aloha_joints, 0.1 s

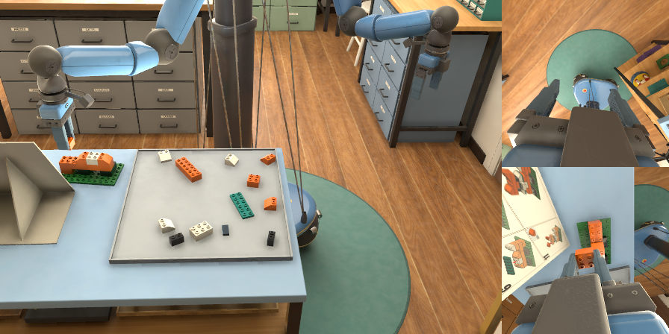R joints 91 30 76 0 -105 44, 75 -743 990, 0 0 -100, -71 70 0, 30. L joints 0 21 92 0 -113 0, 550 217 1007, 0 0 -100, 0 -100 0, 94. Torso joints 794. Base. Camera 1158 -1092 1698, -58 55 -60, 67 74 2
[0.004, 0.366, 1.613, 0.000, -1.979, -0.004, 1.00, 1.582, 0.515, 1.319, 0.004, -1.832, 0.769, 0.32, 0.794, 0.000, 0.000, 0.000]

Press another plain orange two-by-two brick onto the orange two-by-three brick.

[0.003, 0.367, 1.611, 0.000, -1.979, -0.003, 1.00, 1.645, 0.504, 1.269, 0.000, -1.770, 0.737, 0.00, 0.794, 0.000, 0.000, 0.000]
